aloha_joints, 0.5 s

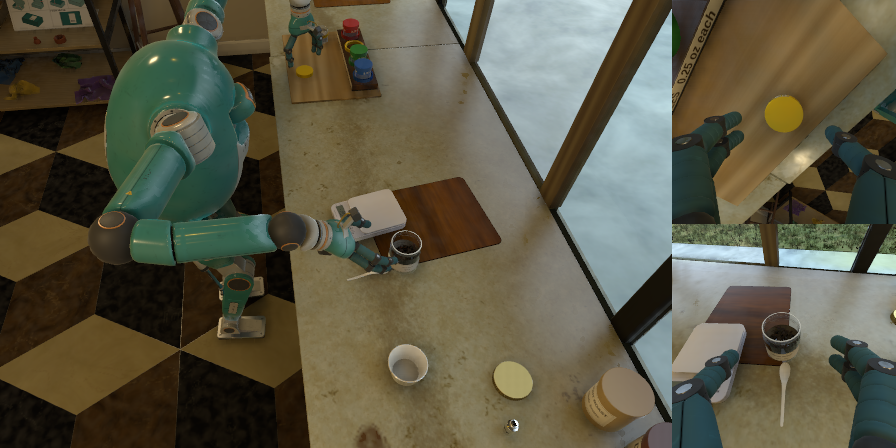R joints 119 132 -113 118 -69 29 -108, 447 -483 124, 80 22 -56, 28 -96 2, 101, tips 0 -60 146, 12 59 147, -12 59 147. L joints 72 100 -46 130 -74 90 -91, 338 327 73, 2 1 -100, -80 -61 -2, 91, tips 0 55 145, 12 -54 147, -12 -53 147. Torso joints 464. Base. Camera 283 -1107 983, 7 62 -78, 99 -10 1
[1.264, 1.749, -0.796, 2.278, -1.291, 1.567, -1.584, 0.72, 0.000, 0.055, 0.145, 0.012, -0.054, 0.147, -0.012, -0.053, 0.147, 2.071, 2.304, -1.966, 2.063, -1.211, 0.506, -1.885, 0.80, 0.000, -0.060, 0.146, 0.012, 0.059, 0.147, -0.012, 0.059, 0.147, 0.464, 0.000, 0.000, 0.000]

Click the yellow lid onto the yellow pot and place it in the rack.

[1.169, 1.728, -0.845, 2.309, -1.405, 1.469, -1.567, 0.47, 0.000, 0.040, 0.145, 0.012, -0.034, 0.147, -0.012, -0.033, 0.147, 2.071, 2.304, -1.966, 2.063, -1.211, 0.506, -1.885, 0.81, 0.000, -0.061, 0.146, 0.012, 0.058, 0.146, -0.012, 0.059, 0.147, 0.464, 0.000, 0.000, 0.000]
